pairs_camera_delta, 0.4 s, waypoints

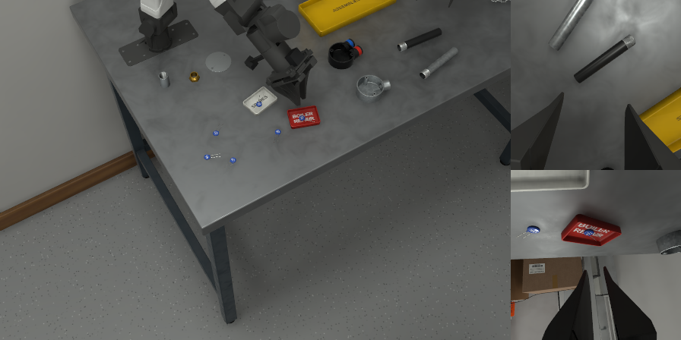R 98 -162 1444, 62 70 35, 56 -71 43, 20. L 430 -413 1538, 0 64 77, -93 -28 23, 75. Camera 1232, -2 -51 -86

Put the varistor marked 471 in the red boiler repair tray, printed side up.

R: position x=-42 y=-55 z=-32 rotation rx=-4.7 ry=+6.2 rz=-3.6 | L: position x=+0 y=+0 z=+0
